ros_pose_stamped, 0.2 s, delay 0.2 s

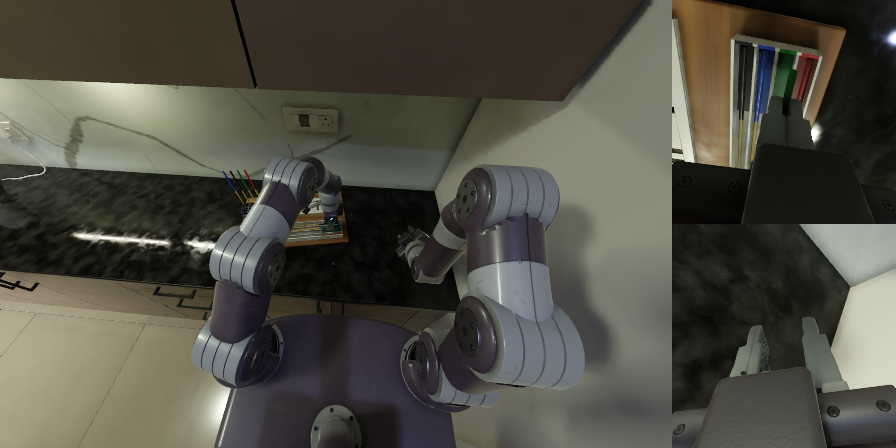R 439 -192 324, 82 -1 -58, 47 -58 67, 34. L 522 72 227, 1 0 -100, -98 -18 -1, 5. Base. Head 5 54. Camera 15 6 944, 58 5 -81, 9 -100 0
right_pose: {position: {x: 0.4394, y: -0.1920, z: 0.3243}, orientation: {x: 0.789, y: 0.407, z: 0.408, w: 0.214}}
right_gripper: {position: 0.0337}
left_pose: {position: {x: 0.5216, y: 0.0725, z: 0.2274}, orientation: {x: -0.769, y: 0.640, z: -0.001, w: 0.004}}
left_gripper: {position: 0.0048}
base: {forward: 0.0000, left: 0.0000, turn_left: 0.000}
head: {pan: 0.088, tilt: 0.944}

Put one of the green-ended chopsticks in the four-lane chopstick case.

right_pose: {position: {x: 0.4398, y: -0.1919, z: 0.3240}, orientation: {x: 0.789, y: 0.407, z: 0.408, w: 0.215}}
left_pose: {position: {x: 0.5222, y: 0.0737, z: 0.2031}, orientation: {x: -0.771, y: 0.636, z: -0.002, w: 0.006}}
left_gripper: {position: 0.0198}
base: {forward: -0.0001, left: 0.0000, turn_left: 0.000}
